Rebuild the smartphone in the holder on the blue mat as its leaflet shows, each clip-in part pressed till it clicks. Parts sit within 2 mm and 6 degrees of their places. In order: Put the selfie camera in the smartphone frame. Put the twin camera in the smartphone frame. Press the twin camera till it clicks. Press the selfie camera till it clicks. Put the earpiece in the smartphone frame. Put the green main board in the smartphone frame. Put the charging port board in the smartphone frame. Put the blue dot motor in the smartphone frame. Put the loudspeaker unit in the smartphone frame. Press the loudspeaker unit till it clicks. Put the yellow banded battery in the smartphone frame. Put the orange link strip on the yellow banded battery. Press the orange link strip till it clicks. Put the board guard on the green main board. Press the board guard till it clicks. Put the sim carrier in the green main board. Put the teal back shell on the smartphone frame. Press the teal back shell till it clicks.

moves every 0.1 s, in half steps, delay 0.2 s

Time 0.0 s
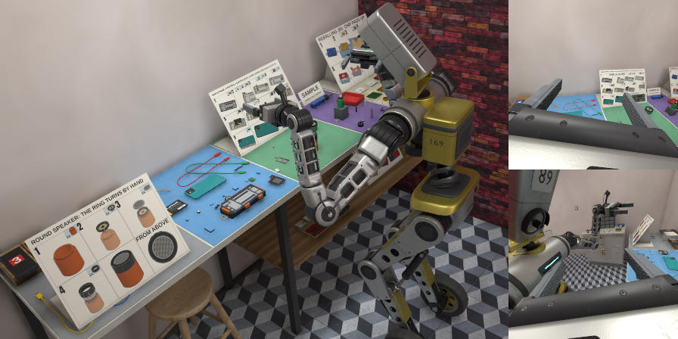C532 R569691709460507409408492539110e619753751 L476679637447507584584519551110e515744571

hold
R504496505500502500500
R511490516501504498500
R518484528504510498500
R523480535505518496500
R528476543506526494500
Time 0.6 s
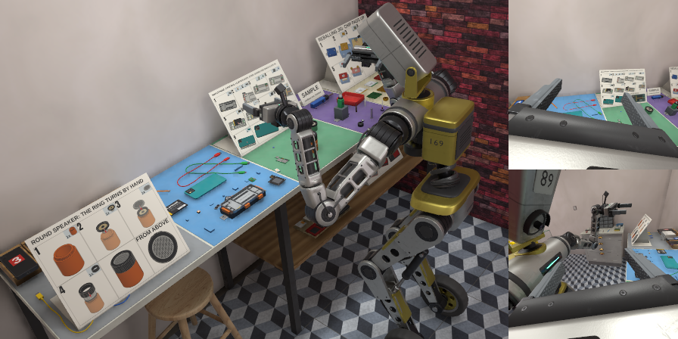C532 R571689712456509410410492543110e621751754 L476679637447507584584519551110e515744571

R530472547507530493500
R533470550506532490500
R533470550506532490500
R532470552505530491500
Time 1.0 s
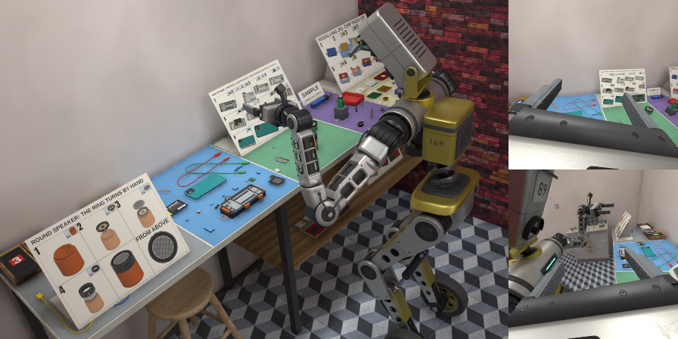C532 R576684721441515420419494559110e629746759 L476679637447507584584519551110e515744571

R532470552505530491500
R533470550505532491500
R533470550504532490500e544456513
R532472552502532489500
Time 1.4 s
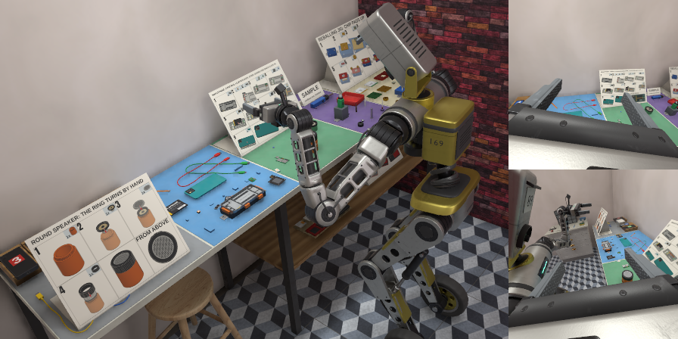C532 R584677733425522437435496576110e641736764 L476679637447507584584519551110e515744571

R530472551502532489500
R528474545504528490500
R524478538502522492500
R516484528501516494500
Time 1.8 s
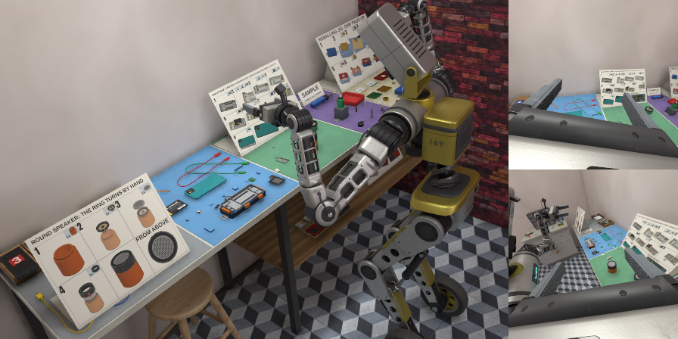C532 R592670745414531460457499590110e654724766 L476679637447507584584519551110e515744571

R510490518499510497500
R505494510
hold
R502500501
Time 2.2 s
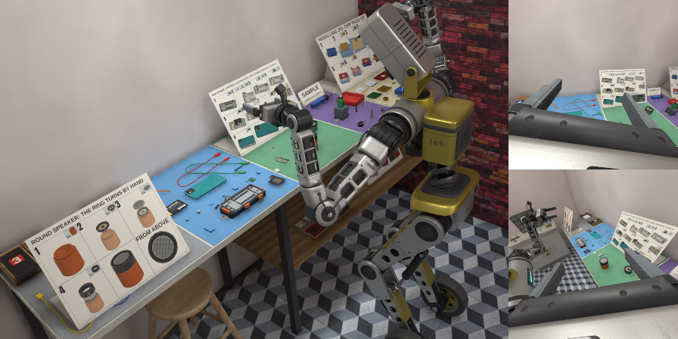C532 R594668749412533467465500594110e657720766 L476679637447507584584519551110e515744571

hold
hold
B500500494
B500500479
L501500503 B500500461
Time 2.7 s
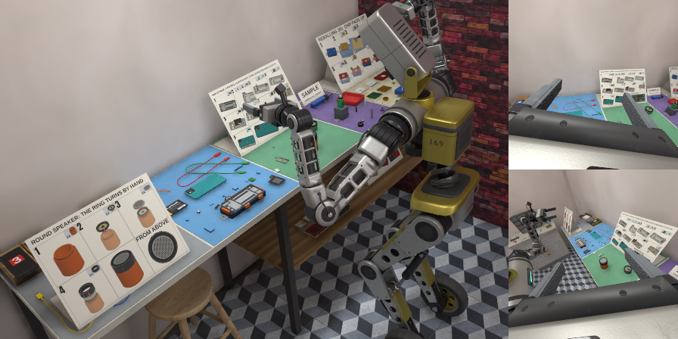C532 R595667749412533467465500594110e657720766 L476679637447507584584519551110e515744571

B500500449
R502500501 B500500448
B500500457
B500500474
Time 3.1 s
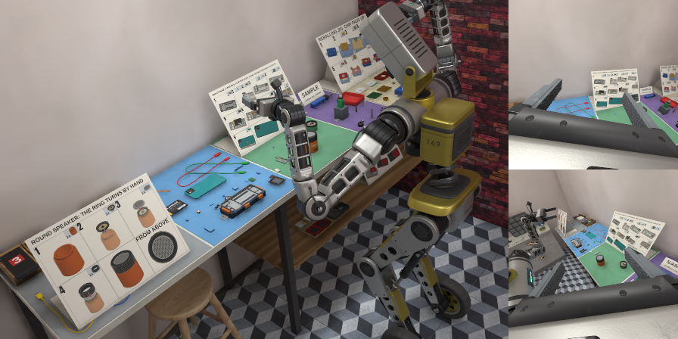C532 R608667751408533478477500597110e675720758 L477679655458507590590519540110e505744586

R498500499501500498500
R497500498 L499500497
hold
hold
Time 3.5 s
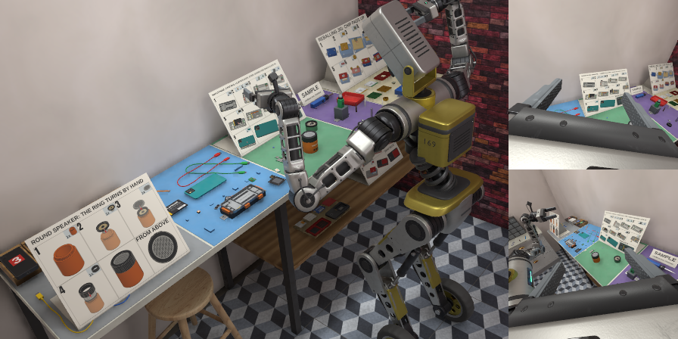C532 R615667751407533484483500599110e680720756 L478679664464507593592519534110e503744591

hold
R500504500 L500504500
R500514500e500514500 L500514500e500514500
R500528500e500528500 L500528500e498528499
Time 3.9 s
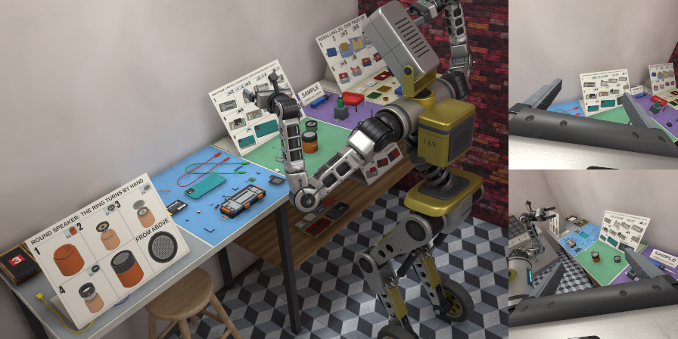C532 R615668751407534484483500599110e680720756 L478679663464507593592519534110e503744591

R500542500e500542500 L500542500e500542500
R500552500e501552498 L500552500e505552503
R500550500e501550498 L500550500e505552503
R500542500e500542500 L500542500e500542500
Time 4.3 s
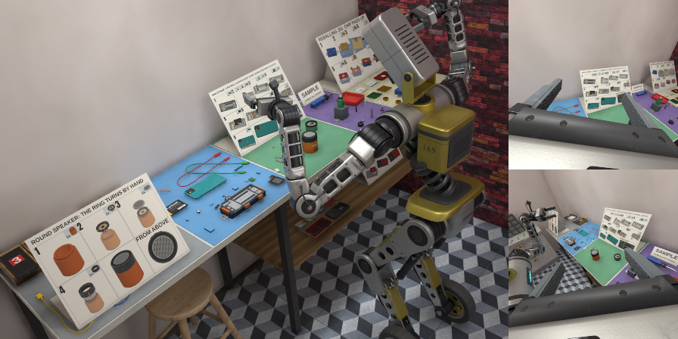C532 R615675751407534484483500599110e680726756 L478687663464507593592519534110e503750591

R500540500e500540500 L500542500e500540500
R500540500e500540500 L500540500e500538500
R500538500e500538500 L500538500e500538500
R500534500e500534500 L500532500e497532498
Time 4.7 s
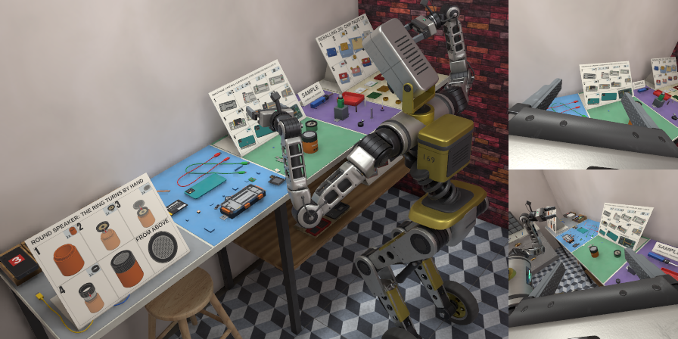C532 R615685751407534484483500599110e680736755 L478697663464507593592519534110e504761592

R500522500e499522502 L500522500e493520496
hold
hold
L500500500
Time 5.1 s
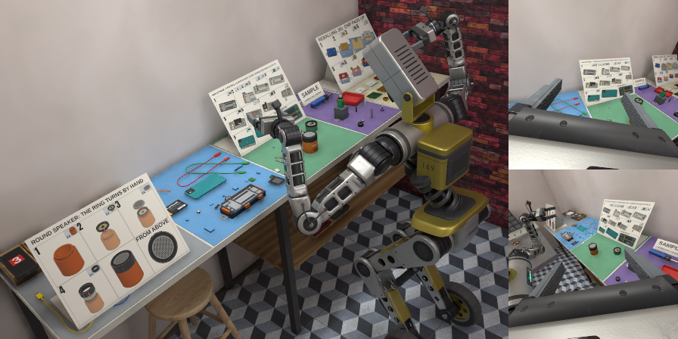C532 R615691751407534484483500599110e680743756 L478703663464507593592519534110e503768591

hold
hold
L489510495498500499460
L476522490497498498460
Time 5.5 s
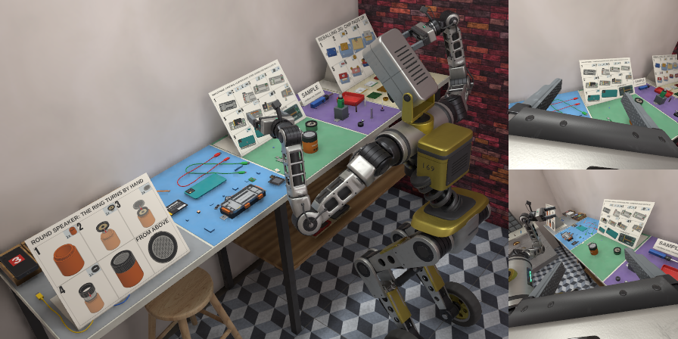C532 R615691751407534484483500599110e680743756 L478703663464507593592519534110e503768591

L459536479494494494460
L442546472491490492500
L428552465489490491500
L421554461488488488500
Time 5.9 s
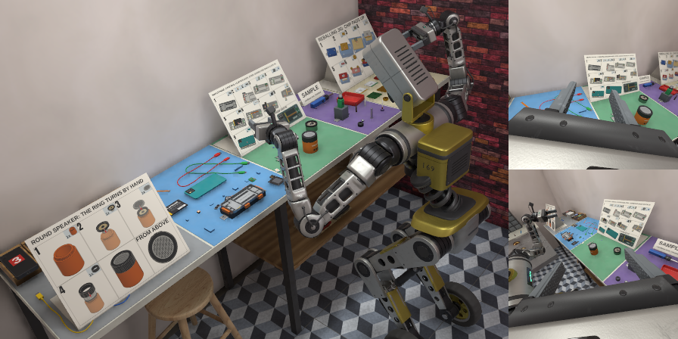C532 R615691751407534484483500599110e680743756 L469710659460512591591517537056e505771591

L418552457488486488500
L417550456487486487500
L415550455487488487500
L417550456488488488500
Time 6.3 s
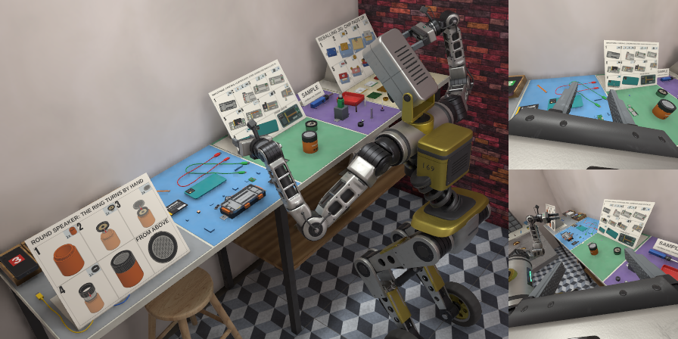C532 R615691751407534484483500599110e680743756 L451721650454524585589512544056e507772588

L417550456489486487500
L418552457489484487500
L419556460489484487500
L422562462489486487500e489482498
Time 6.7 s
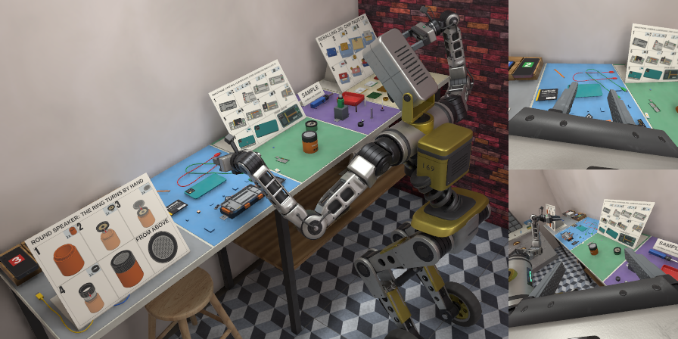C532 R615691751407534484483500599110e680743756 L432733641449536578585508552056e506768585

L427568467488486488500
L433576475489486487500
L442584483491484488500
L452588490491484488500
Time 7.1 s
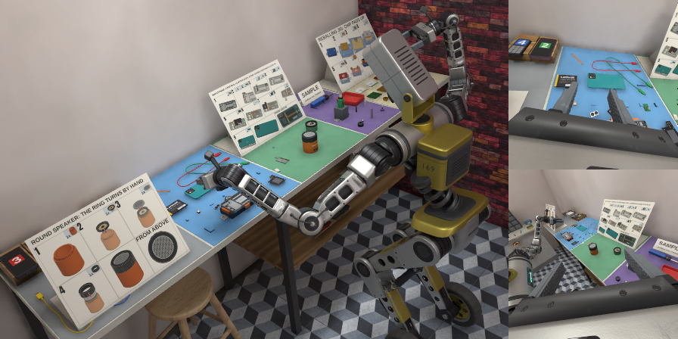C532 R615691751407534484483500599110e680743756 L418746634446546571581504559056e504765585

L466582498493488489500
L481566505494490491500
L490546505496492495500e502516513
L495526504499496497500
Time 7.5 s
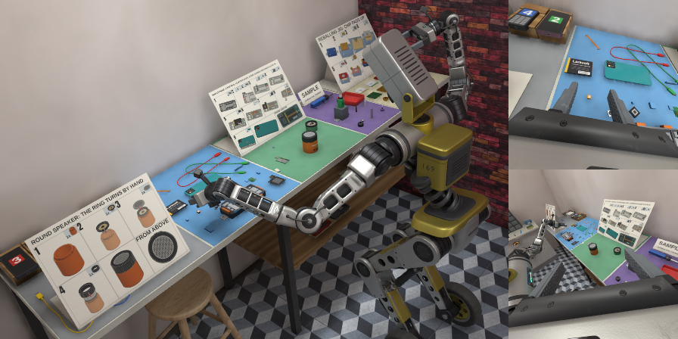C532 R615691751407534484483500599110e680743756 L408765632444556561574501567056e503765587

L499510502
hold
L500500500
hold
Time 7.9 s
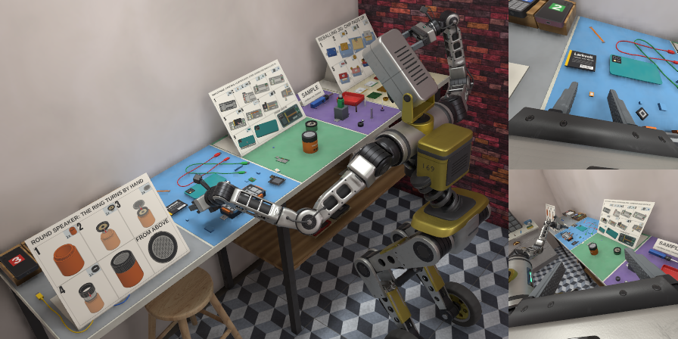C532 R615691751407534484483500599110e680743756 L408769633444557560573500568056e504766588

L499502502498500499463
L496510507
L492520514500496500500
L490528517
L489528514500496500500
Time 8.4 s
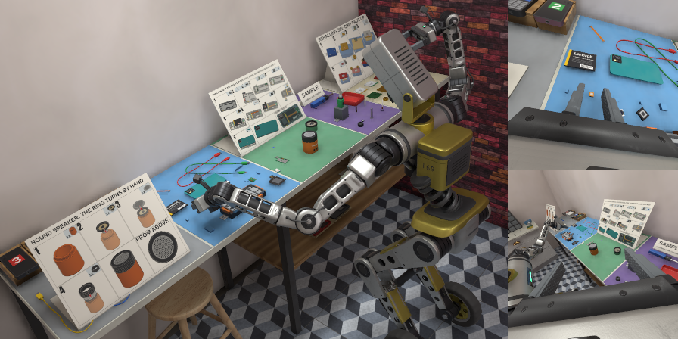C532 R615691751407534484483500599110e680743756 L407770633444558560573500568018e503766588

L493524507
L498522503
L500514500
L500508500
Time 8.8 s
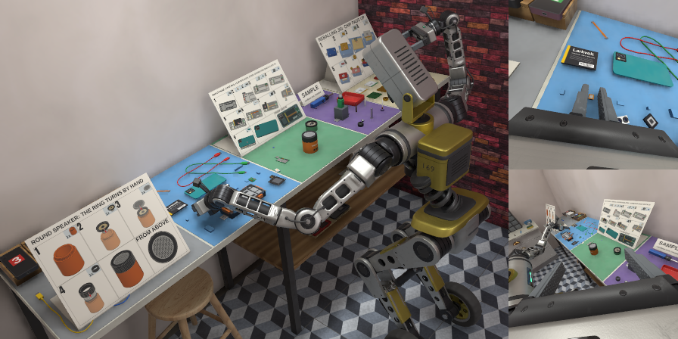C532 R615691751407534484483500599110e680743756 L405776636443558558571500570019e503768591

hold
hold
L500500500500500500490
hold
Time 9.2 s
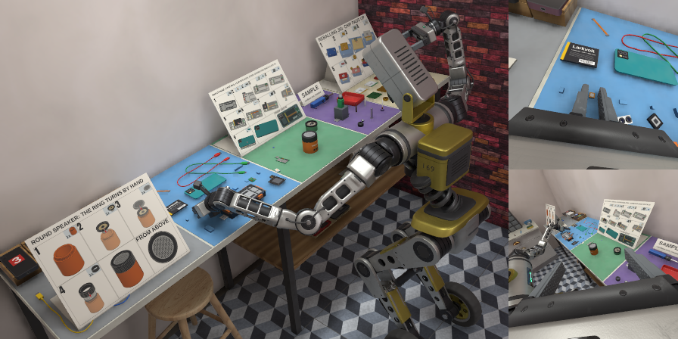C532 R615691751407534484483500599110e680743756 L405778637442557558571500570019e504769591

hold
hold
L500500500500500500497
L500500500500500500507
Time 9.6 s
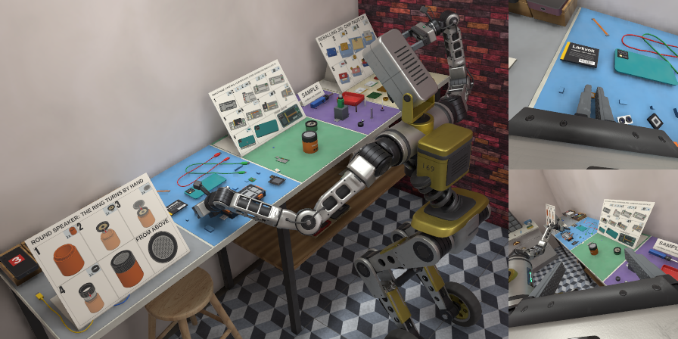C532 R615691751407534484483500599110e680743756 L405778637442557558571500570010e504769591

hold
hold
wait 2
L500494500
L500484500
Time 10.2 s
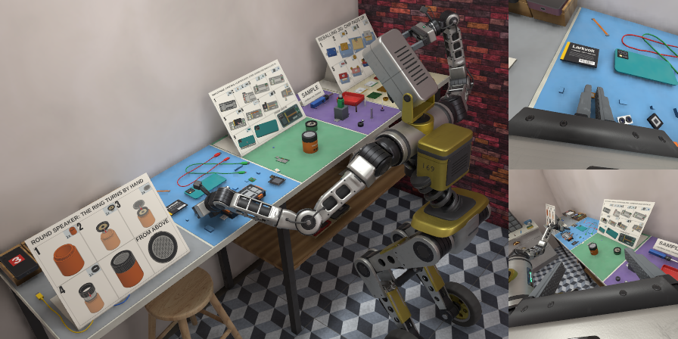C532 R615691751407534484483500599110e680743756 L405778637442558558571500570009e504769591

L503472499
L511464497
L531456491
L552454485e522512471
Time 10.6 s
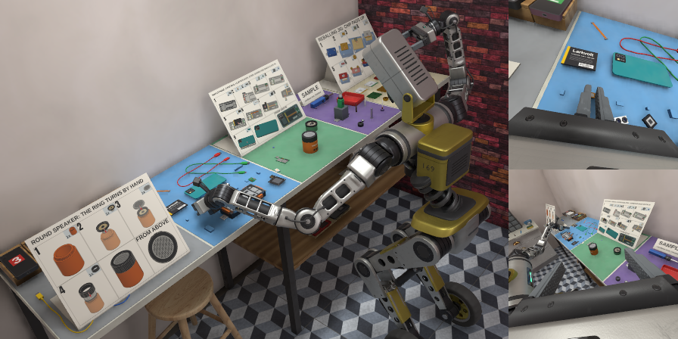C532 R615691751407534484483500599110e680743756 L406773636442558558571500570010e503768590

L569462479e532526470
L580474476e540536473
L586486478
L585494477
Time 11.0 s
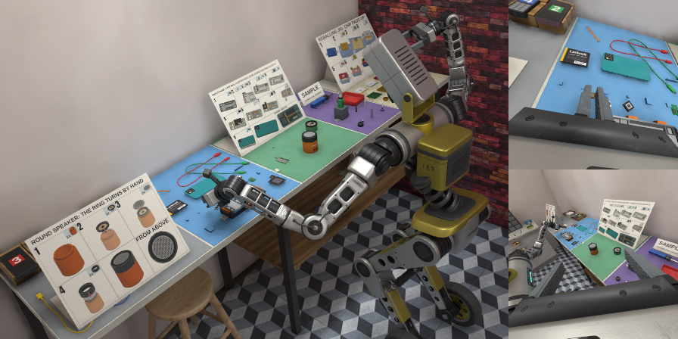C532 R615691751407534484483500599110e680743756 L420764632442557558571500570009e510772583

L571508480
L552520485
L529524492
L511520497500500500500
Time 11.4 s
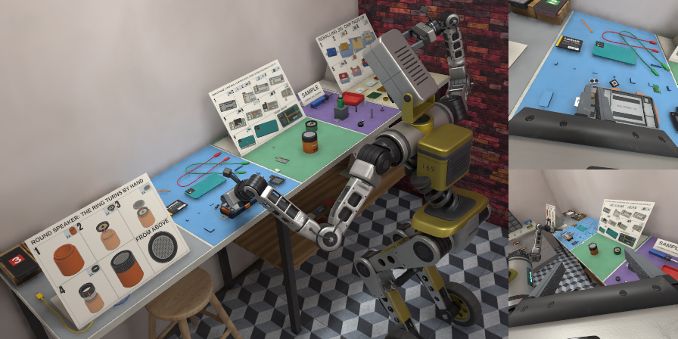C532 R615691751407534484483500599110e680743756 L436765628442557558571500570009e520781580

L503512499
hold
hold
L502510501
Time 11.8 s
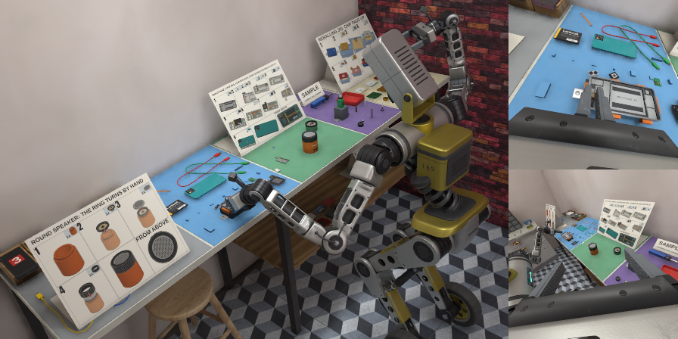C532 R615691751407534484483500599110e680743756 L437768627442557558571500570009e522783580

L502520501
L500518500
L500508500
L500502500
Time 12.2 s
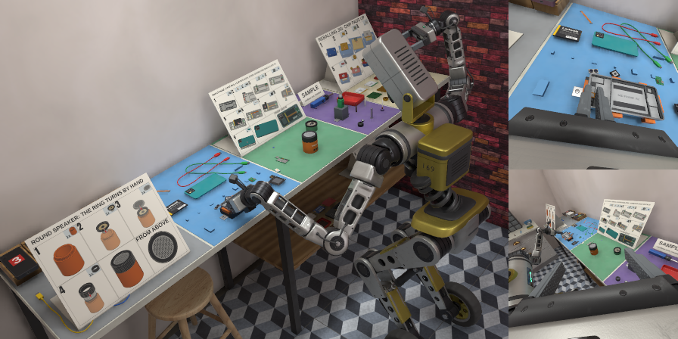C532 R615691751407534484483500599110e680743756 L437770627442557558571500570009e523784580

L500502500500500500510
L500502500500500500505
L500500500
hold
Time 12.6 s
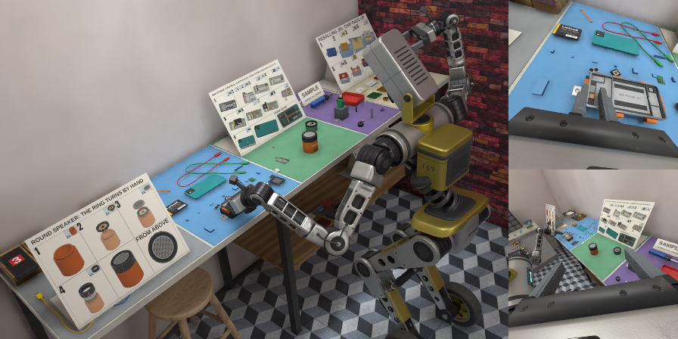C532 R615691751407534484483500599110e680743756 L437771627442557558571500570019e524784580

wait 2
L503496502
L507494504500500500486
L505494503
hold
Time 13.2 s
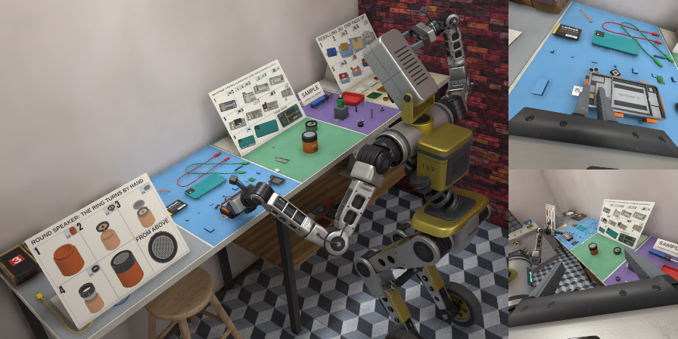C532 R615691751407534484483500599110e680743756 L438771628442557558571500570014e524784580

hold
hold
L500504500
L500510500
L499514502
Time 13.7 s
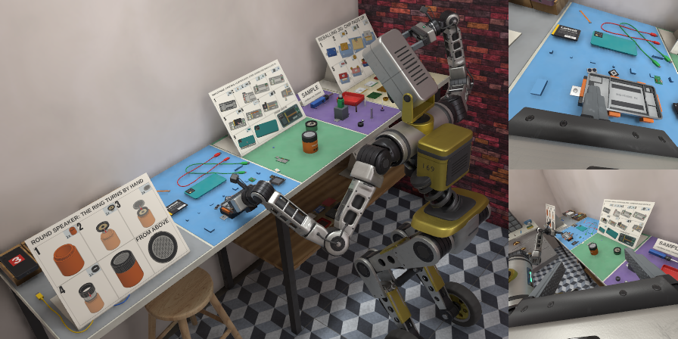C532 R615691751407534484483500599110e680743756 L438770628442557558571500570000e524784580

L499516502
L502520501
L500524500
L498528499
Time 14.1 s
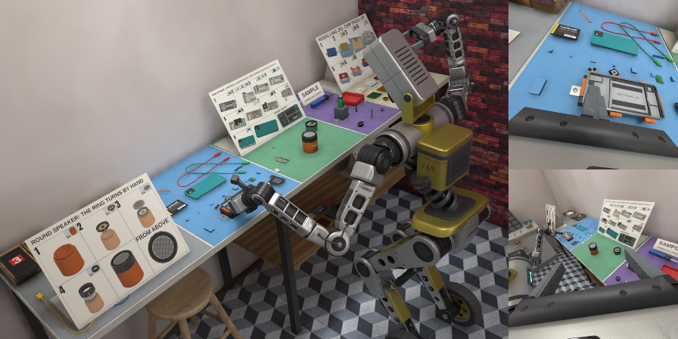C532 R615691751407533484483500599110e680743756 L438771628441556558571501570000e525786581

L498532499
hold
L499534497
hold
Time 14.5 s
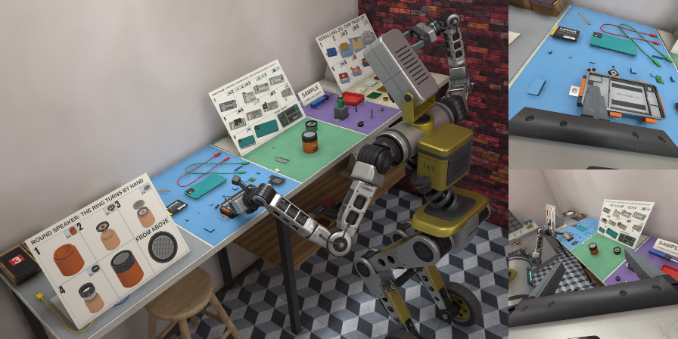C532 R615691751407533484483500599110e680743756 L438771629440554559571502570000e526786581

hold
L498538496
L499542495
hold
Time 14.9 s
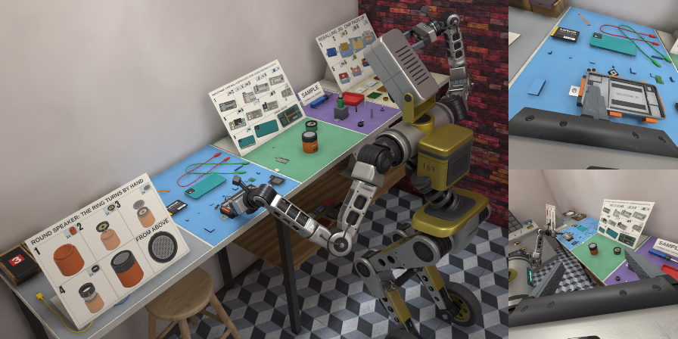C532 R615691751407533484483500599110e680743756 L439771629440554559571502570000e526787581

hold
hold
L497546498
L497550498
hold
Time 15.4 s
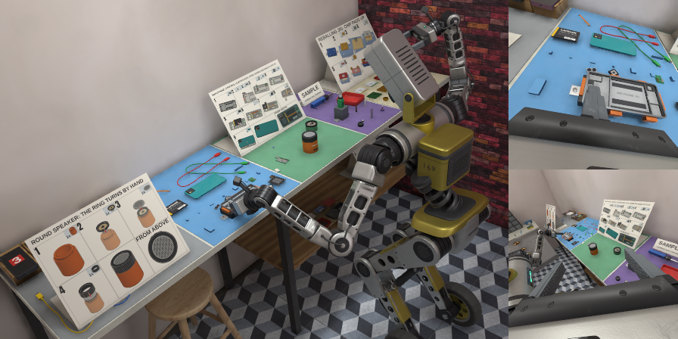C532 R616691751407533484483500599110e680743756 L439771628440553560571502570000e527787581

hold
L496526495
L497502493
L496486495e476480497
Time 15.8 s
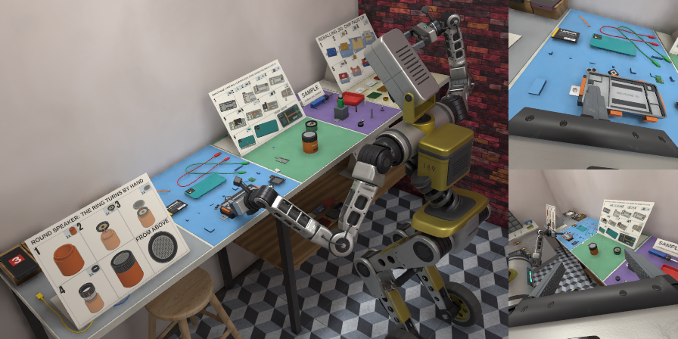C532 R616691751407533484483500599110e680743756 L439771628440553560571502570000e526787581

L497474498496498495540e478482501
L498474499
L500484500
L500494500
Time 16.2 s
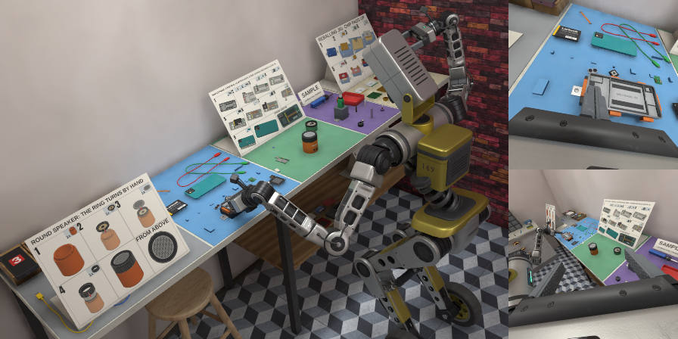C532 R615691751407534484483500599110e680743756 L438768627442557558571500571016e523784580

hold
hold
hold
L495492504498500499506
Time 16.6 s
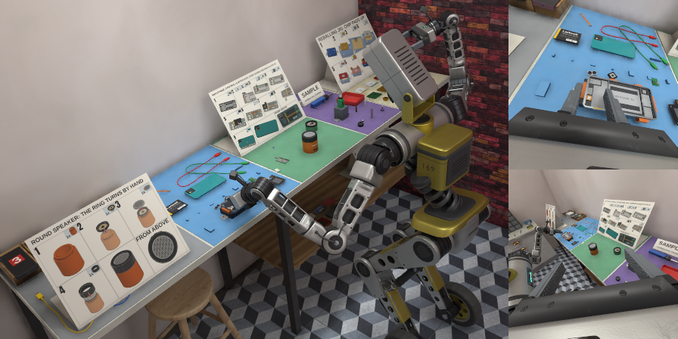C532 R615691751407534484483500599110e680743756 L438766627442558558571500571040e522783580

L489484510496496495500
L481486519492490490500
L472496527486484484500
L466504533482480480500
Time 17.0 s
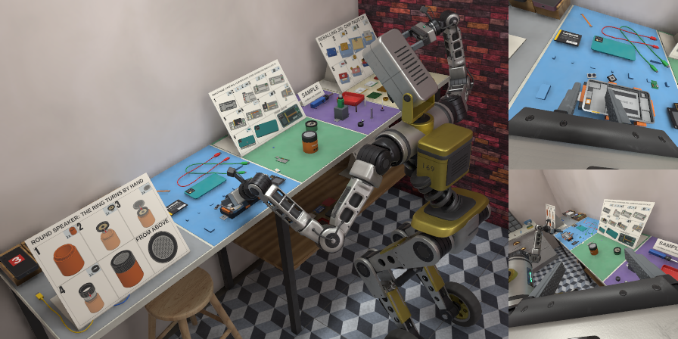C532 R615691751407534484483500599110e680743756 L437764629442561555569500572046e519780580

L465508535483480478500
L467510531486480477500
L469514528486480477500
L472516523486482480500
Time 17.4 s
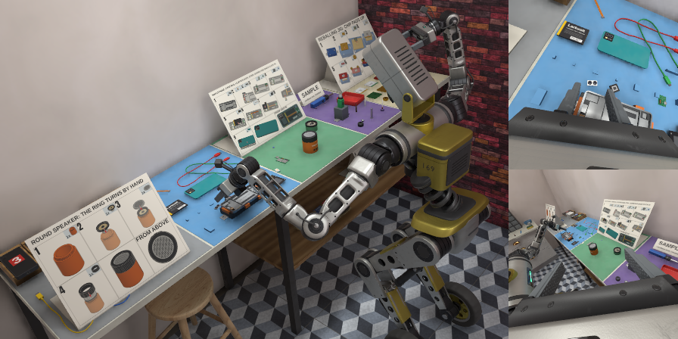C532 R615691751407534484483500599110e680743756 L429765636446575538558500581046e508767580

L476518516490484482500
L483518513494488487500
L491516511497494493500
L496510507
